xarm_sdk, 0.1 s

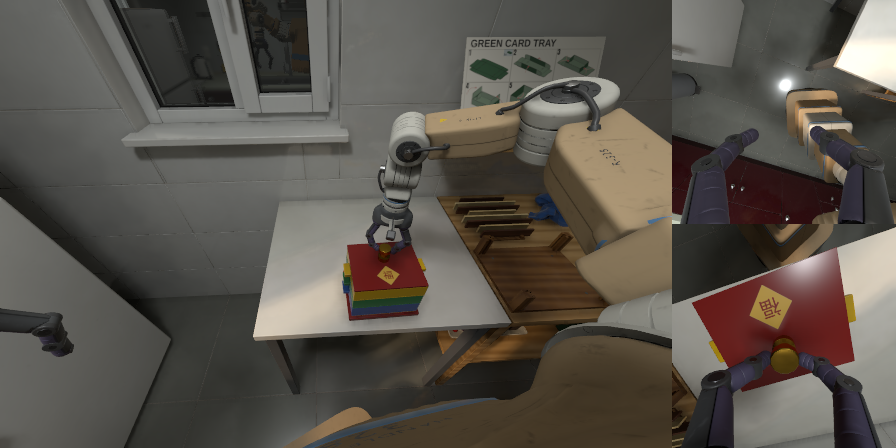R 413 -341 995, 0 0 -100, 67 75 0, 26, tips 0 -21 145, 0 22 146. L 341 264 1166, 0 0 -100, 0 -100 0, 59, tips 0 38 146, 0 -38 146. Base. Head -26 43. Camera 92 -38 1480, 66 -32 -68, -44 -90 0
right.set_servo_cartesian([412.6, -341.2, 995.4, -179.9, 0.0, 138.2])
right.set_gripper_position(176)
right.move_thumb(0.0, -20.9, 145.4)
right.move_index(0.0, 21.8, 145.8)
left.set_servo_cartesian([340.9, 263.5, 1165.8, -179.8, 0.2, 0.0])
left.set_gripper_position(400)
left.move_thumb(0.0, 38.5, 145.7)
left.move_index(0.0, -37.5, 146.4)
base.move(0.0, 0.0, 0.0)
head.move(-25.8, 43.0)

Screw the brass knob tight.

right.set_servo_cartesian([412.4, -340.0, 996.0, -179.9, -0.1, 110.7])
right.set_gripper_position(75)
right.move_thumb(0.0, 9.6, 129.8)
right.move_index(0.0, -22.6, 120.0)
left.set_servo_cartesian([340.5, 263.8, 1165.9, -179.9, 0.2, 0.0])
left.set_gripper_position(403)
left.move_thumb(0.0, 38.7, 145.8)
left.move_index(0.0, -37.6, 146.5)
